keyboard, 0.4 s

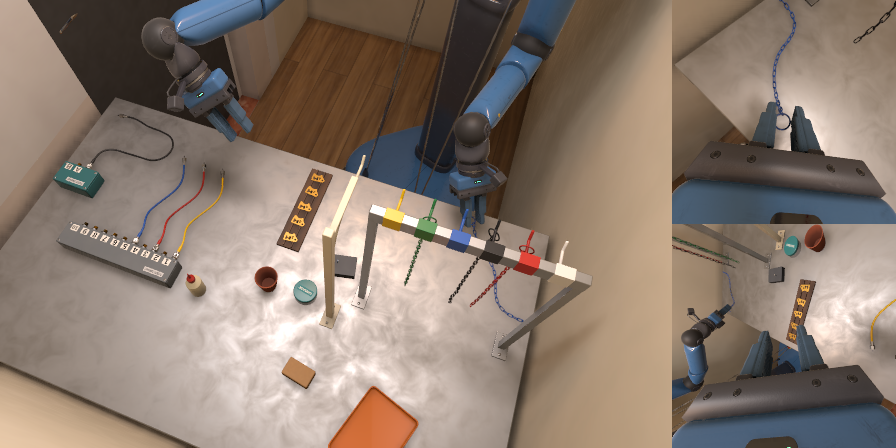R -203 840 653, 54 77 -35, -83 54 -10, 36. L 334 1048 549, 14 80 -58, -96 -3 -28, 24. Base. Camera 1119, 0 89 46, 100 0 0

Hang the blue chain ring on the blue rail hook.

L> a18 r90 s13 k8 q2 j6 x5
